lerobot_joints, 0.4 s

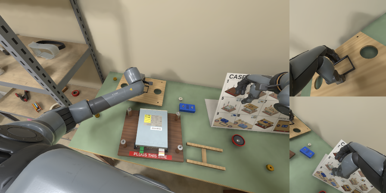R joints 46 89 -54 131 59 -55 52, 543 -238 1083, -2 -1 -100, 98 22 -2, 30, tips 17 24 123, 26 70 124, 6 70 125, -13 40 67. L joints 23 38 -40 89 14 -61 57, 630 233 864, 0 0 -100, -98 -18 0, 54, tips 17 -12 124, 27 -81 125, 6 -83 124, -13 -40 66. Torso joints 748. Base. Camera 120 25 1494, 57 20 -80, 34 -94 0
{"right_j1.pos": 46.3, "right_j2.pos": 89.4, "right_j3.pos": -53.8, "right_j4.pos": 130.5, "right_j5.pos": 58.8, "right_j6.pos": -54.6, "right_j7.pos": 52.1, "right_grip.pos": 31, "right_thumb_x.pos": 16.6, "right_thumb_y.pos": 23.5, "right_thumb_z.pos": 123.4, "right_index_x.pos": 25.6, "right_index_y.pos": 69.7, "right_index_z.pos": 124.4, "right_middle_x.pos": 5.6, "right_middle_y.pos": 69.9, "right_middle_z.pos": 124.8, "right_ring_x.pos": -13.1, "right_ring_y.pos": 39.9, "right_ring_z.pos": 66.5, "left_j1.pos": 23.1, "left_j2.pos": 37.7, "left_j3.pos": -40.0, "left_j4.pos": 89.4, "left_j5.pos": 13.5, "left_j6.pos": -61.3, "left_j7.pos": 56.6, "left_grip.pos": 56, "left_thumb_x.pos": 16.7, "left_thumb_y.pos": -11.8, "left_thumb_z.pos": 123.6, "left_index_x.pos": 26.7, "left_index_y.pos": -81.3, "left_index_z.pos": 124.5, "left_middle_x.pos": 5.6, "left_middle_y.pos": -82.6, "left_middle_z.pos": 124.2, "left_ring_x.pos": -13.1, "left_ring_y.pos": -40.1, "left_ring_z.pos": 66.4, "t1.pos": 747.5, "forward.pos": 0.0, "left.pos": 0.0, "turn_left.pos": 0.0}

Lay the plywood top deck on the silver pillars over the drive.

{"right_j1.pos": 46.4, "right_j2.pos": 89.2, "right_j3.pos": -53.8, "right_j4.pos": 130.3, "right_j5.pos": 58.8, "right_j6.pos": -54.8, "right_j7.pos": 52.0, "right_grip.pos": 31, "right_thumb_x.pos": 17.0, "right_thumb_y.pos": 23.6, "right_thumb_z.pos": 123.5, "right_index_x.pos": 25.9, "right_index_y.pos": 68.9, "right_index_z.pos": 124.4, "right_middle_x.pos": 5.6, "right_middle_y.pos": 69.8, "right_middle_z.pos": 124.8, "right_ring_x.pos": -13.2, "right_ring_y.pos": 40.0, "right_ring_z.pos": 66.4, "left_j1.pos": 23.2, "left_j2.pos": 37.5, "left_j3.pos": -40.3, "left_j4.pos": 88.9, "left_j5.pos": 13.7, "left_j6.pos": -61.3, "left_j7.pos": 56.5, "left_grip.pos": 0, "left_thumb_x.pos": 21.7, "left_thumb_y.pos": -61.2, "left_thumb_z.pos": 106.6, "left_index_x.pos": 24.7, "left_index_y.pos": -55.0, "left_index_z.pos": 119.6, "left_middle_x.pos": 5.6, "left_middle_y.pos": -58.0, "left_middle_z.pos": 117.2, "left_ring_x.pos": -13.1, "left_ring_y.pos": -40.1, "left_ring_z.pos": 63.5, "t1.pos": 747.4, "forward.pos": -0.1, "left.pos": 0.0, "turn_left.pos": 0.0}
